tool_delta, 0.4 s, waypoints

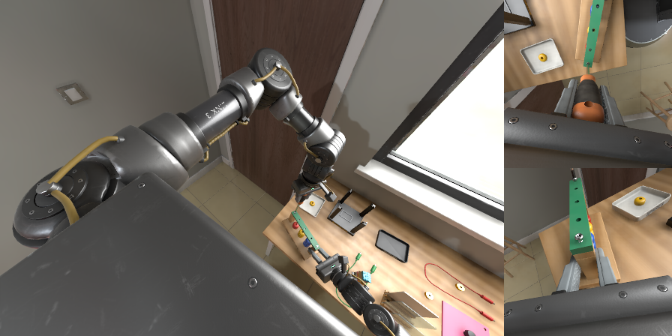R 272 798 177, -37 47 80, 91 0 42, 24. L 203 607 327, 0 100 0, -93 0 -36, 32. Base. Camera 871, 0 78 62, 100 0 0

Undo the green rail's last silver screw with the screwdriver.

R500500500500500500494 L498499502501499386468 B500500500
